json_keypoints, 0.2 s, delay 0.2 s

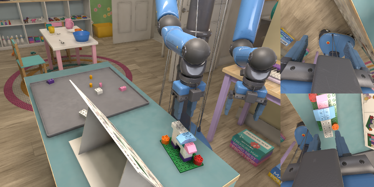R 614 19 970, 0 0 -100, 62 -79 0, 39. L 491 228 935, 0 0 -100, 0 -100 0, 94. Base. Camera 1198 21 1394, -82 -23 -53, -29 96 4
{"right": {"points": [613.9, 19.1, 1090.5, 596.0, 42.4, 970.4, 632.7, -4.4, 970.6]}, "left": {"points": [491.1, 228.0, 1054.9, 490.9, 171.0, 934.9, 490.9, 285.0, 934.9]}, "base": [0.0, 0.0, 0.000]}

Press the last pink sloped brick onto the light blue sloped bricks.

{"right": {"points": [613.1, -4.2, 1088.2, 599.3, 25.1, 967.8, 633.8, -32.8, 968.6]}, "left": {"points": [490.9, 228.0, 1055.3, 490.8, 171.0, 935.4, 490.8, 285.0, 935.3]}}
